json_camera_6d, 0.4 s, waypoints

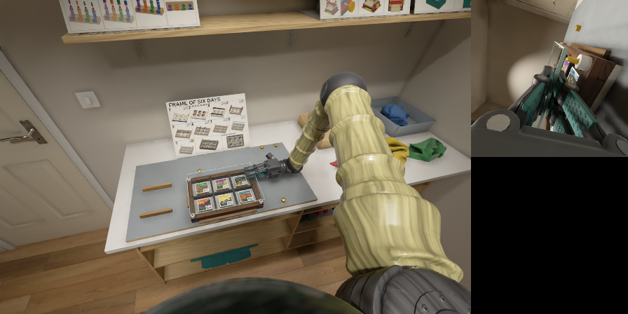R 62 73 964, -97 15 -19, -2 72 69, 4. Base. Head -24 44. Camera 1652, 0 -72 -70
{"arm": {"position": [0.062, 0.073, 0.964], "rotation": [-0.238, -0.674, 0.699, -0.021, 0.723, 0.690], "gripper": 0.004}, "base": [0.000, 0.000, 0.000], "head": [-0.418, 0.771]}

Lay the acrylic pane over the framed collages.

{"arm": {"position": [0.061, 0.076, 0.966], "rotation": [-0.238, -0.668, 0.705, -0.022, 0.730, 0.684], "gripper": 0.000}, "base": [0.000, 0.000, 0.000], "head": [-0.416, 0.771]}
